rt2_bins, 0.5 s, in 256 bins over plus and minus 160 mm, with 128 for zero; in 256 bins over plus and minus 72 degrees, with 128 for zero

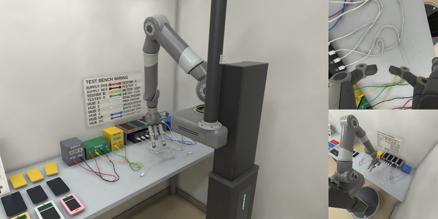R 462 3 130, 3 -10 -99, -89 44 -7, 28, tips 0 -27 157, 30 124 157, 0 24 160, -30 124 157. Base. Camera -559 854 721, 71 -64 -30, -67 -74 1

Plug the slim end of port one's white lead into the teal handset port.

0 78 195 109 134 131 177 208 128 128 128 128 128 128 128 128 128 128 128 128 128 128 128
